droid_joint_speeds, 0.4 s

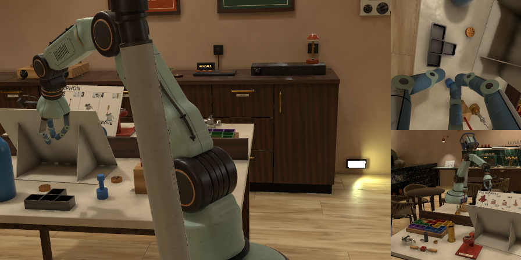R joints 16 23 81 -8 47 76, 592 -199 1091, 31 -22 -93, 1 -97 24, 12, tips 0 -27 146, 7 3 146, -7 3 146. Torso joints 274. Base. Camera -479 829 1493, 47 -84 -27, -88 -48 -4

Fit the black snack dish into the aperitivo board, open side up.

[-0.01, 0.74, -0.72, 0.01, 0.35, -0.48, 0.93, 0.000, 0.000, 0.000, 0.000, 0.000, 0.000, 0.000, 0.000, 0.000, 0.000, 0.000, 0.000, 0.000]
